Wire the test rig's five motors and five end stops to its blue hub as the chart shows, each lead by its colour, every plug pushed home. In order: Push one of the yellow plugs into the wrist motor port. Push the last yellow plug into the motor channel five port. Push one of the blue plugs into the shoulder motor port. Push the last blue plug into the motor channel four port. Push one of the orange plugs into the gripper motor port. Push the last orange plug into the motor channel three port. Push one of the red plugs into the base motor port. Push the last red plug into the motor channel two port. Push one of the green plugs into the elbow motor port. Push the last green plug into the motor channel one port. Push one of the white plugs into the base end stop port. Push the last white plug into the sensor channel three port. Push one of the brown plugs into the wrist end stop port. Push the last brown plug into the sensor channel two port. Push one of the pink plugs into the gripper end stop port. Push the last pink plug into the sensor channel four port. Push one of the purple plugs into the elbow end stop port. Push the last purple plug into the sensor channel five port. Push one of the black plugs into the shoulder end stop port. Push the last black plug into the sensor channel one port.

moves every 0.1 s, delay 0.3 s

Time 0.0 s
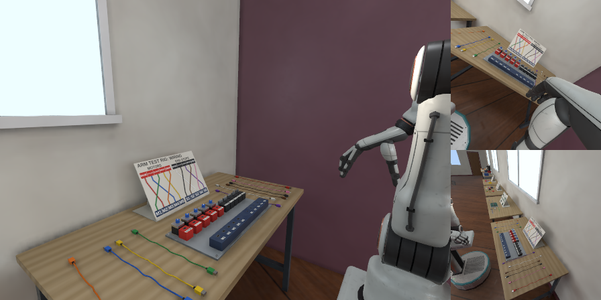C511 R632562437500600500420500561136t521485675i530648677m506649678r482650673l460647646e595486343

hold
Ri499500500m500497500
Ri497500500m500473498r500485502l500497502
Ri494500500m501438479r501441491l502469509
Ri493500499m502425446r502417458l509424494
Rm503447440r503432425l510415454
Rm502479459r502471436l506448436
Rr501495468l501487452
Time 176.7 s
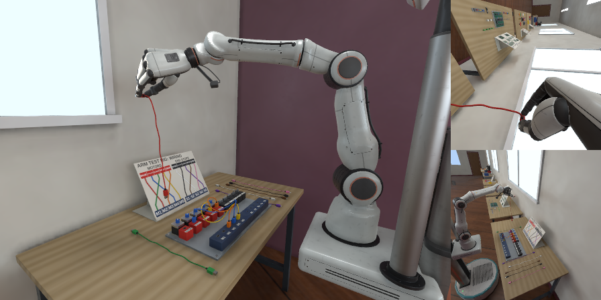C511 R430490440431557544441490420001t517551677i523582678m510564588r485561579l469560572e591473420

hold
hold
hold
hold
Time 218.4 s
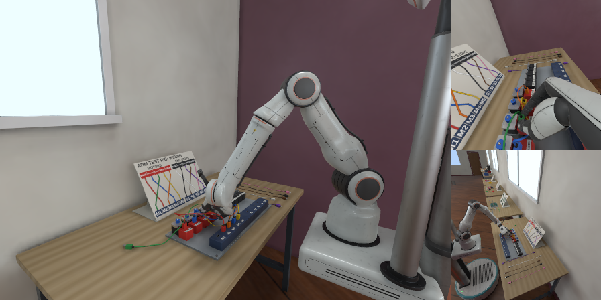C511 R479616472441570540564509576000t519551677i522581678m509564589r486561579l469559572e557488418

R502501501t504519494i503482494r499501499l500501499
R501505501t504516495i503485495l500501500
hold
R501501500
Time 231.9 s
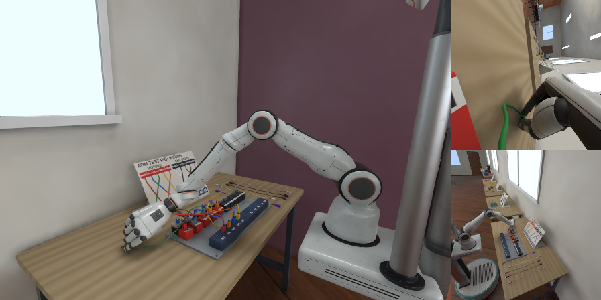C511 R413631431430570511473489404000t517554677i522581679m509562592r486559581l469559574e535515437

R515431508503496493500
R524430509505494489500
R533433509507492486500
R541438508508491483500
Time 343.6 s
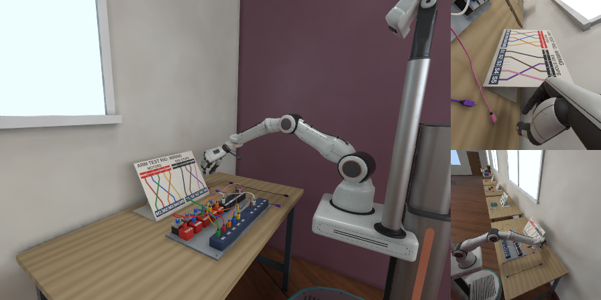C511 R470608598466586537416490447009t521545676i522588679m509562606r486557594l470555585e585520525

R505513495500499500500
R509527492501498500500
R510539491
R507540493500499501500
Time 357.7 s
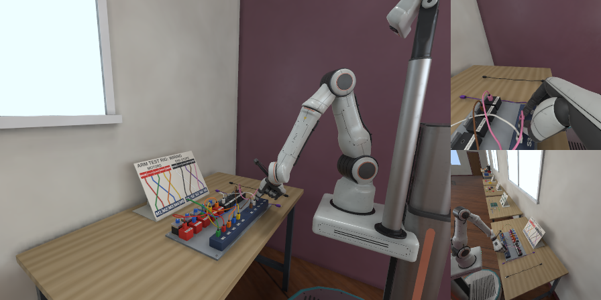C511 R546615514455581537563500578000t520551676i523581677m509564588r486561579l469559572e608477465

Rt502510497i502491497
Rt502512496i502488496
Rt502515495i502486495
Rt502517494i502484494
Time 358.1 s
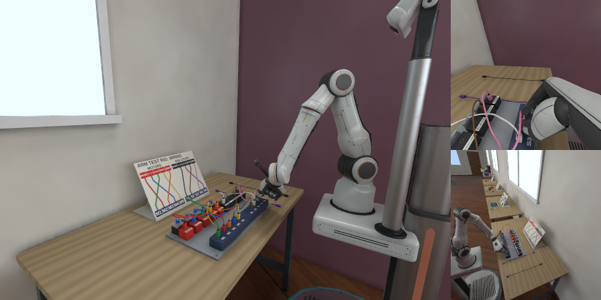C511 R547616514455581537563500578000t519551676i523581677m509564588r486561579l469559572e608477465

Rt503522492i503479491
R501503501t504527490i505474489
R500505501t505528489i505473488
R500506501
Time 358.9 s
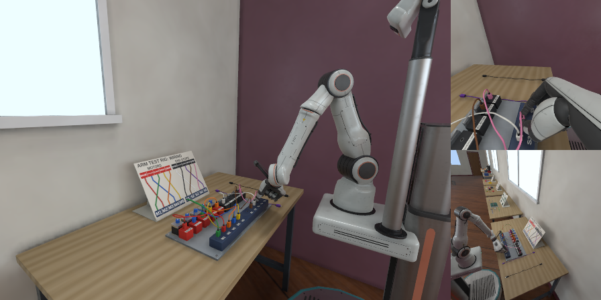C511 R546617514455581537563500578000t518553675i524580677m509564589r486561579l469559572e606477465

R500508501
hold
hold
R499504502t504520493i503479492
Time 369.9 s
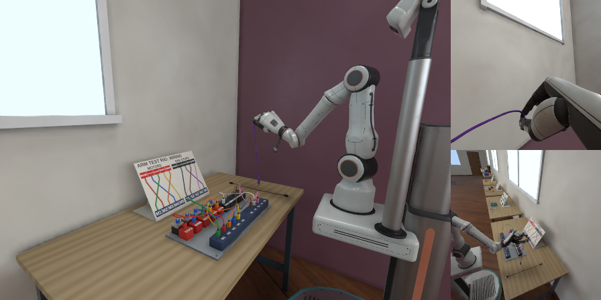C511 R547524590466507594440422484000t519556674i522584677m510564589r485561579l469559572e635471474

R484504532488526510500
R484504531487526511500
R486505529484525512500
R488505527482524514500
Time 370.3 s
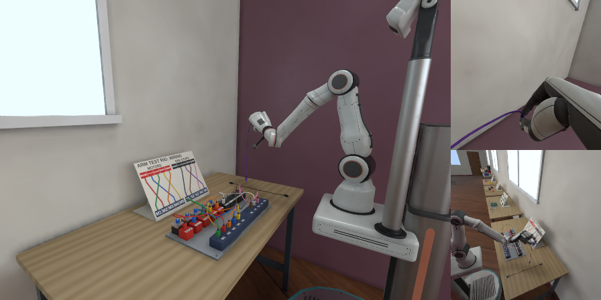C511 R544525606501516599451414515000t519556674i522584677m510564589r485561579l469559572e622474484

R490506524481521516500
R491508522479518518500
R493508521478516519500
R494509518477514521500
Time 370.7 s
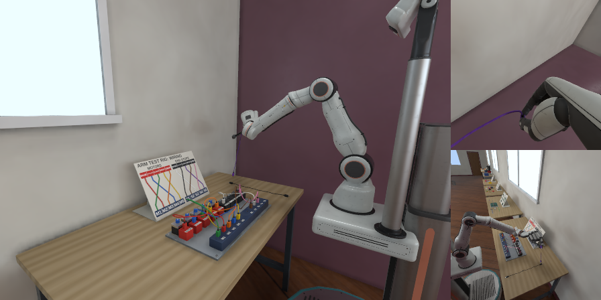C511 R540529619531541586480415548000t519556674i522584677m510564589r485561579l469559572e606481492

R495510515476511522500
R496509510477506520500
R497507506480503517500
R497504503486501512500
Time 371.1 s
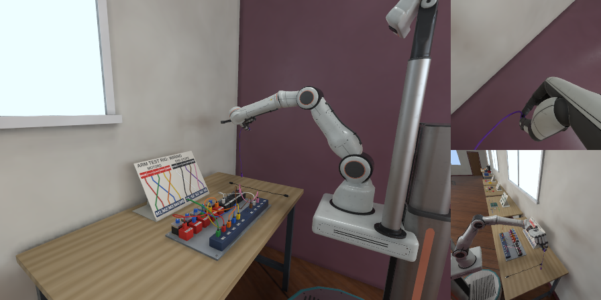C511 R538534626534570563514430570000t519556674i522584677m510564589r485561579l469559572e596490501

R498503501493500507500
R499503496t503515495i502485495
R499506491500500501500t503513496i502487496m500500499
R497514483500500501500t502506499i501494499r500501499
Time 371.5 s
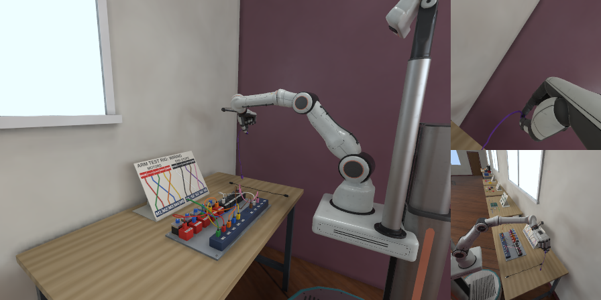C511 R535540629514593535538463585000t519556674i522584677m510564589r485561579l469559572e595494508

R497521477500500503500
R497526469498501507500t502507498
R498528462496502512500t502510497i501491497
R498525455494504518500t503512496i502488496m500500501
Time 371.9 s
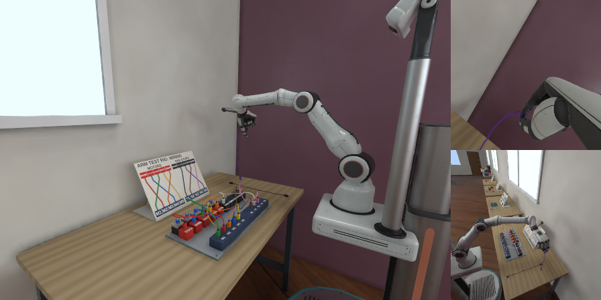C511 R533544625510595531539468586000t519556675i522585677m510564588r485561579l469559572e596493506

R498522448492505523500t502514495i502486496
R497519442490506527500t503516494i503484495
R496522436489507528500t503518493i503482494
R494528429489509528500t504519492i503481493
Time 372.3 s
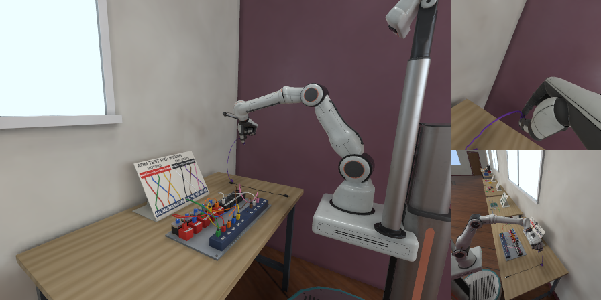C511 R530555612497596529545476586000t519556675i522585678m510564588r486562579l469559572e603485497

R492535425490510526500t504520493i503479493
R491542424492511522500
R490546427494511516500
R489545434498509508500
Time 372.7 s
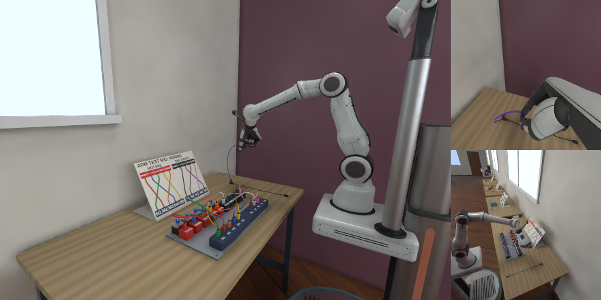C511 R525564586461590521557506582000t519557675i523585678m510564589r486562579l469559572e617475483

R489540443501508502500
R489529452504506496500
R489519460507505491500
R487511466510504485500
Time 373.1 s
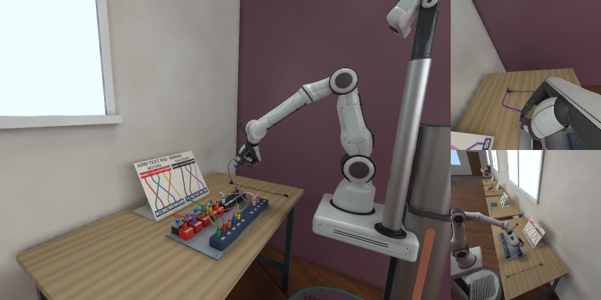C511 R519582554439576524565529570000t519557675i524584678m510564589r486562579l469559572e618474476

R487509471511503482500
R490515480507501487500
R494524489503500495500
R499530497
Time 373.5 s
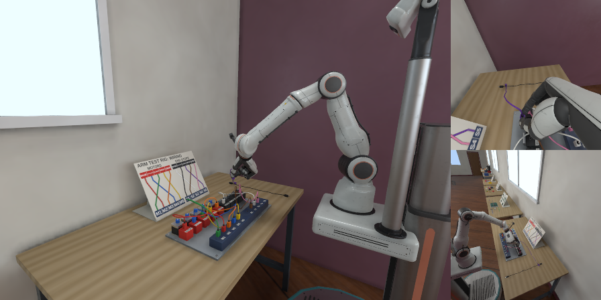C511 R513594534452578539575513565000t519557675i524585678m510564589r486562579l469559572e603479473

R503532500t504518493i502482493
R507528500t503516494i501484494
R508520500t504517494i502479492
R506509500t505519493i503477492
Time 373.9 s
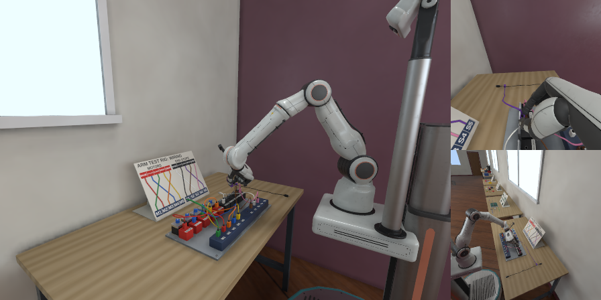C511 R511604528463581545577499564000t519557675i524585678m510564589r486562579l469559572e589487470

R503502500t504512496i503484495m499500499
Rt503506498i501490497
Ri501490497
hold
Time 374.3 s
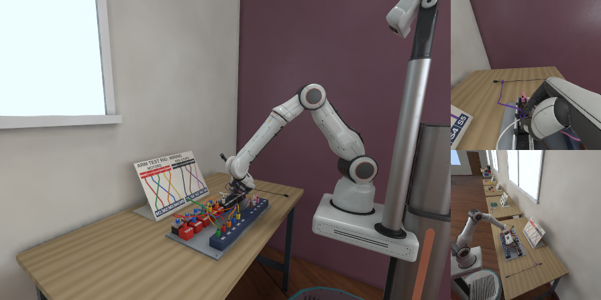C511 R513613528462581545576500565000t519557675i522584678m510564589r486562579l469559572e586489471

hold
R502500501
R502500502
hold
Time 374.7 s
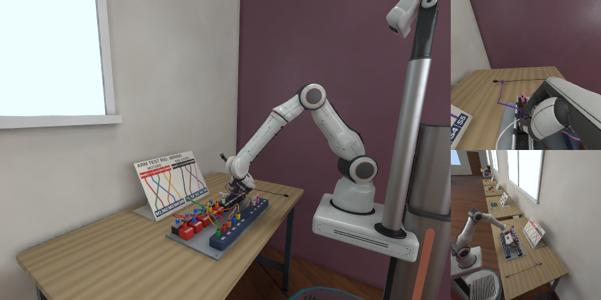C511 R513613528462581545576500565000t520554675i522584678m509564588r486562579l469559572e586489471

hold
R501499500
R500501499501500501500
R499504497502500503500
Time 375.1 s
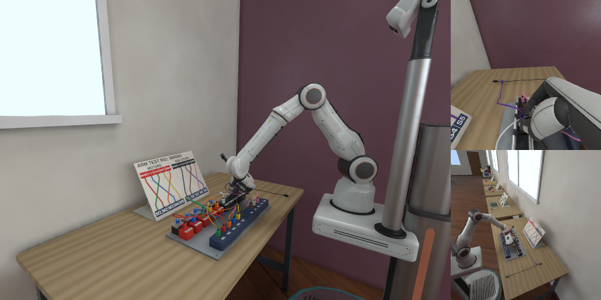C511 R513613528462581545576500565000t520554675i522584678m509564588r486562579l469559572e586489471

R500505498
R501504499
R501503500
R501502500
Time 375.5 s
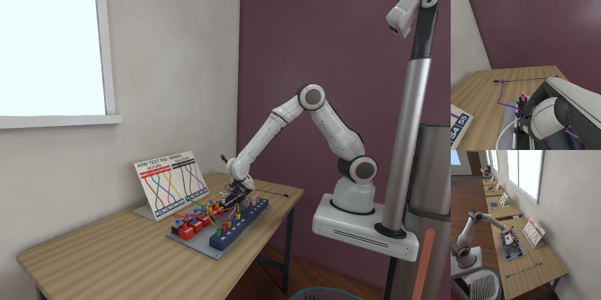C511 R512614528460579546576500565000t520554675i522584678m509564588r486562579l469559572e585490470

R501502500t502510498i501489497m500500501
R501503500t502512497i502487496
Rt503515495i503485495
Rt503517494i503482494
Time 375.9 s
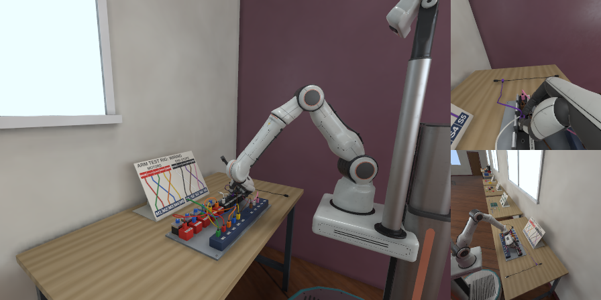C511 R513615528460579547576500565000t520554676i522584678m509564588r486562579l469559572e584491470

Rt503520493i503480493
Rt503521492i503478492
Rt504525490i504474490
R501503501t504528489i505472489
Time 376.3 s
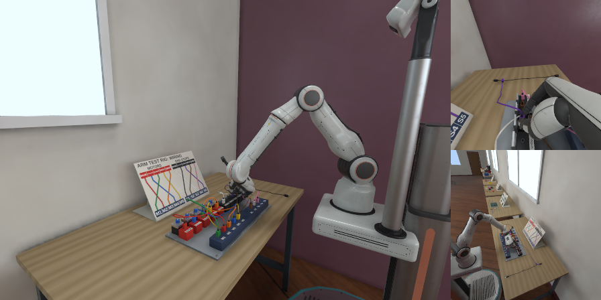C511 R513616527460579547576500565000t521555676i523583678m509564589r486562579l469559572e583491470

R501505501i505471488
R501506501
R501507501
R501509501
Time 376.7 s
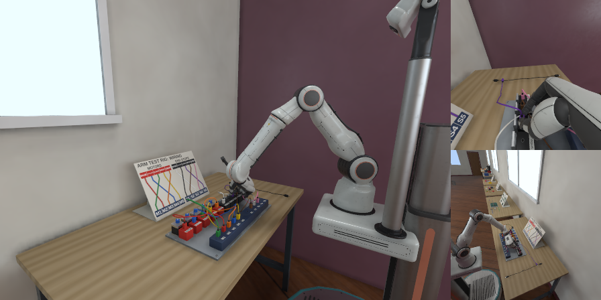C511 R513616528460579547576500565000t521555676i524583678m509564589r486562579l469559572e583491470

R501510501
R501511501
R501509500
R501509500
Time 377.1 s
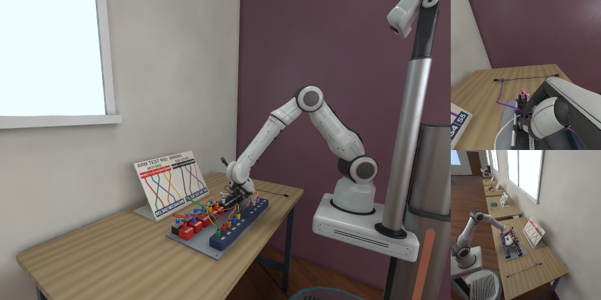C511 R513617528460579547576500565000t520555676i522583678m509564589r486562579l469559572e583492470

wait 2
R501506501t503525490i504474490m500499501r500499501l500500501
R501503501t502511495i502486495m500497505r500497504l501499502
R501501501t501496500i500500499m500500509r500496511l501497506
R501499500t500490501i499505500m500499509r500498507l501497510
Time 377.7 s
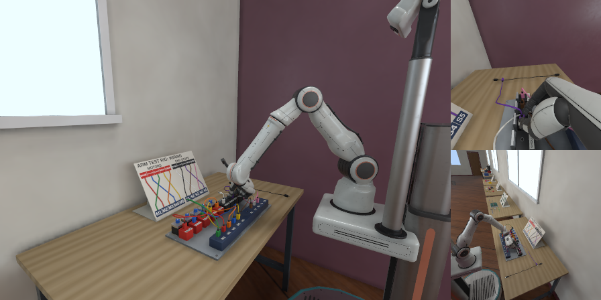C511 R513618528460579547576500565000t521555676i523583678m509564589r486562579l469559572e582492470

R501498500t500490501i499506501m500500506r500499504l501498508
R501495499i499505501m500500503r500500504l501499505
R505485496t500498500i499504501m500500503
R508474493m500500503r500500503l500500502
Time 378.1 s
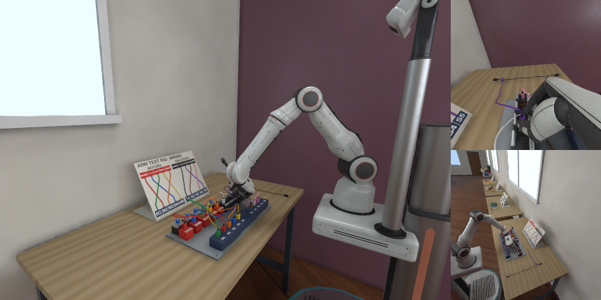C511 R513618528460579547576500565001t521551676i522584677m509562597r486557588l469556579e582492470

R511463491m500500503r500500503
R511457493500500499500i500499500m499500503r500500502
R507454508503494496500i500498499m499500503l501500500
R504454526507487492500
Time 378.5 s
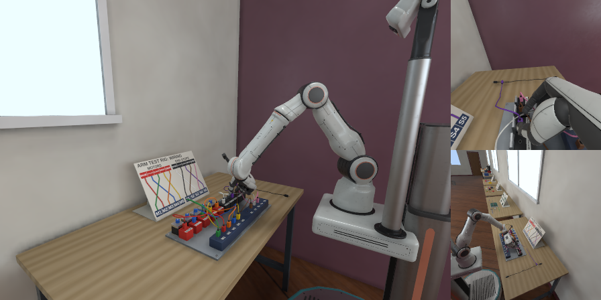C511 R514612526460579546576501565010t521544676i522590678m509562602r486557592l470555584e587488469

R504463546511478487500i500499500m500500501
R504473559515472483500
R504483564517471480500i500499500
R503488562517472478500
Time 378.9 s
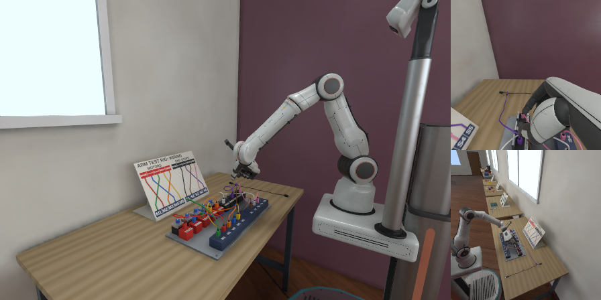C511 R517591531460580545566490575009t521544676i522588678m509562605r486557594l470555585e601480469

R503493561517473475500m499500500
R503497561517474474500
R503502561517475473500
R503506561518475471500i501500500
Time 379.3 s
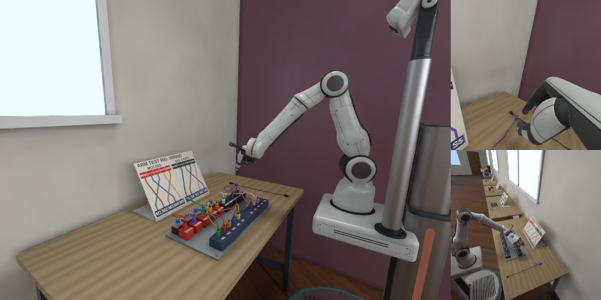C511 R519584558468583546520458589009t521544676i522588678m509562605r486557594l470555585e609477476

R503510559518475470500
R502514558517476469500
R503519556517476469500m499500500
R503524555517476468500
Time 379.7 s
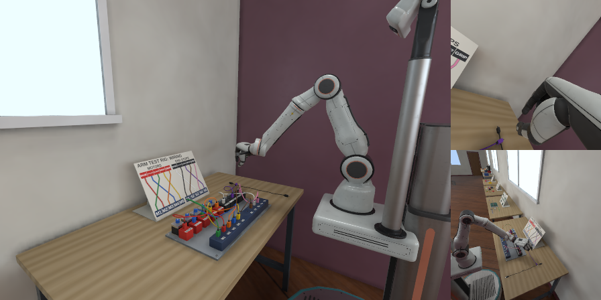C511 R522586585487582556463444574009t521544676i523588678m508562605r486557594l470555585e609478486

R504529552516477469500
R504531548515478471500m499500500
R504527539512482477500
R503519528509486483500i501500500
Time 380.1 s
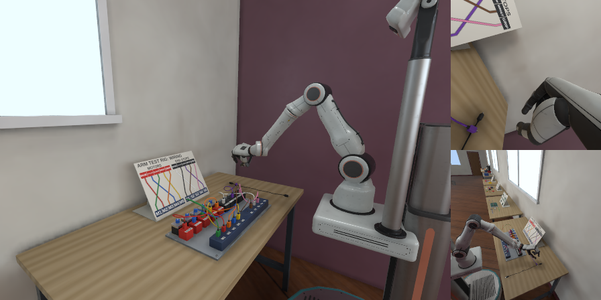C511 R524595610504571571417462542009t521544676i523587678m507562606r486557594l470555585e605485500

R502511516505492490500
R502504506i501501500m499500500
hold
R501499499500499501500
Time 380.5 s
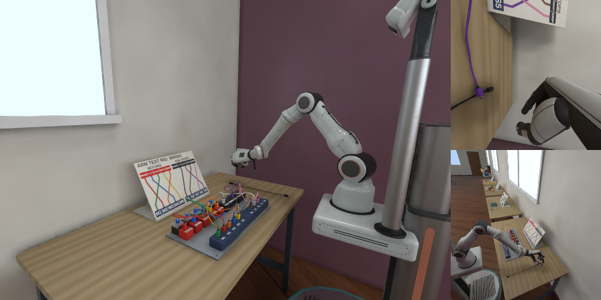C511 R526604625507559581402487518009t521544676i524587678m507562606r486557594l470555585e602494513

hold
Ri500501500m499500500
hold
hold
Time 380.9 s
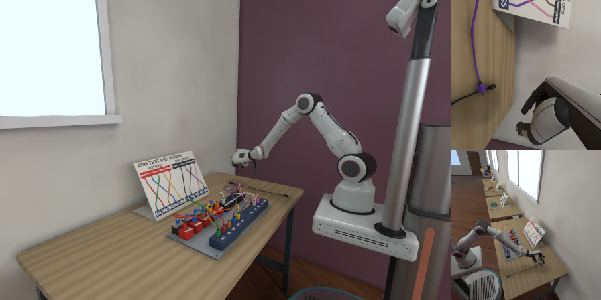C511 R526605626506557582402490515009t521544676i525587678m506562606r486557594l470555585e602495515

Ri500501500m499500499
R500499498i501501500
Rm498500499
hold
Ri501501500
Rm499499500
R500502496i501502501m498499500
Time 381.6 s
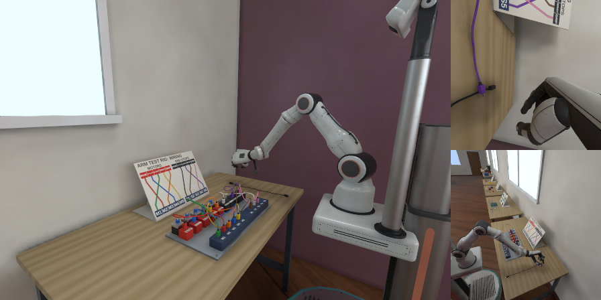C511 R526605626506557582402490515009t521544676i527587677m505563606r486557594l470555585e602495515

R496513485500501500500
R492527472
R490541461501502500500i500501500m498500500
R489546458501502500500i501501500
R491544466
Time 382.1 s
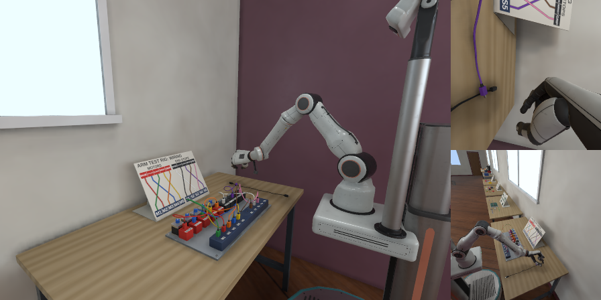C511 R525607624506558582402490515009t521544676i529587678m503562606r486557594l470555585e601495514

R495536479i500501500
R499527490
R500518496
R501510498i498502501m501500500
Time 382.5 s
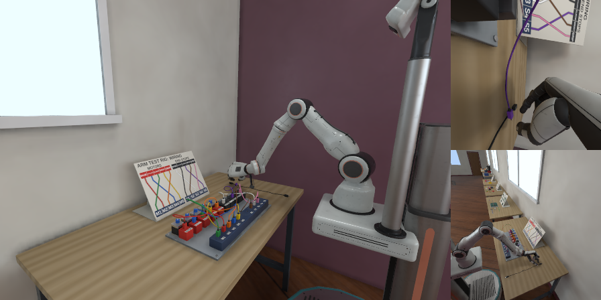C511 R520623609508557582402490517008t521544676i530587678m502562606r486557594l470555585e590502514

Rt501501500i496504501m502500500
R502509499i495504501m503500500
Ri494505502
Rt505501501i494505502m502501500
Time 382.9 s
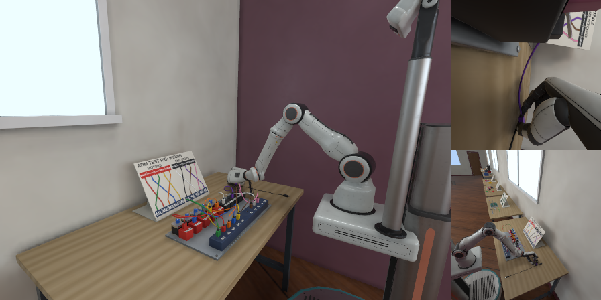C511 R519632606508556583402488517007t520544676i529585677m502562606r486557594l470555585e587507515

Rt505503501i497501501
Rt506505501i501493500m501500501
Rt506506500i502492499m501500501
Rt506507500i502491499
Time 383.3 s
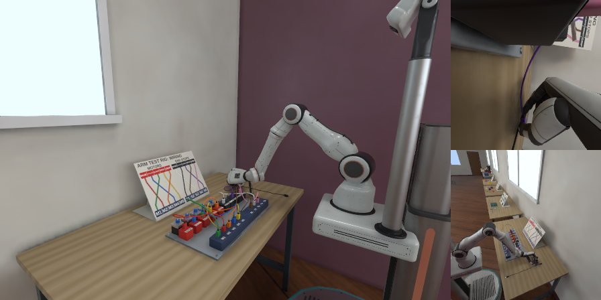C511 R519633605508556582402489517008t516545676i523589679m506561605r486557594l470555585e586507515

Rt506502500i501490499
Rm501500500
Ri501490499
Ri501489499
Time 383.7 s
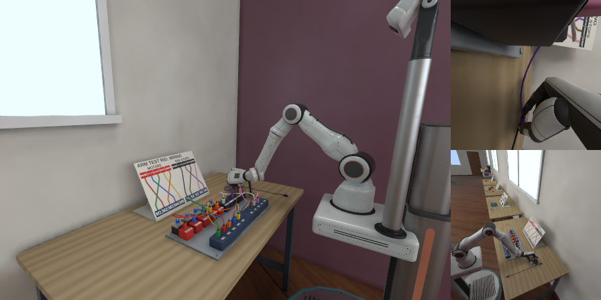C511 R518633605508556582402490517005t516547677i523587679m507561606r486557594l470555585e586507515

Rt505501500i501489498
Rt505507499i501489497m500500499l500500499
Rt506515497i502484495m500500496r500500496l500501497
Rt507522494i504479492m501499495l501500496
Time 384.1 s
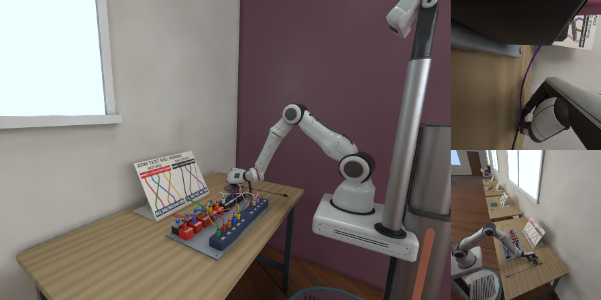C511 R518633606508556582402489517002t516548677i523580680m508562606r486557594l470555585e586507515

Rt507523494i504479492m501500495r500500496l501501496
Ri504479492m500500495r500500496l501501496
Rm500500495r500500496
Rm500500496r500501496l500501497
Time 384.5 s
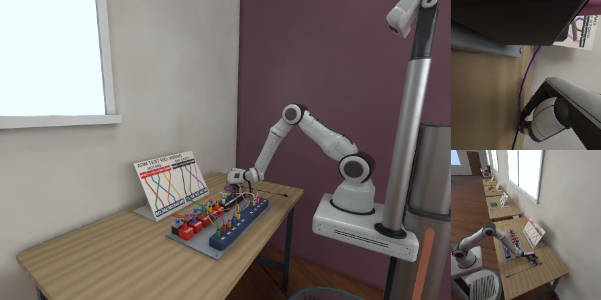C511 R518633605508556582402489517000t516548677i523576679m508562603r486557591l470556583e586507515

Rm500500496r500501496l500501497
R503503500t507525492i503475490m500500496r500501496l500501497
R503492500t508527491i504473489m500501496r500501496l500501497
R503478501t508528491i505472489m500501497l500501497
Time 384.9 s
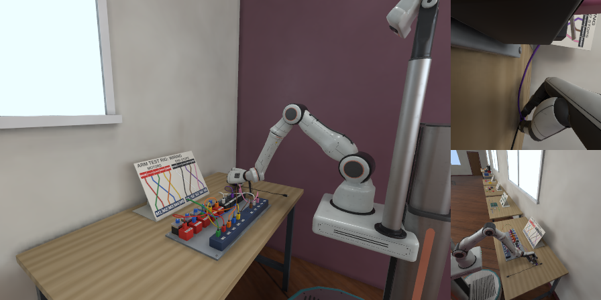C511 R518632606508556583402489517000t516549677i524576679m509561596r486557586l470557578e586507515

R501469501m500502498r499502498
R501473499t508524492i505475490m500502498r499502498
R501484499t507517495i501483494l500501499
Rt506514497i495486495r500502499
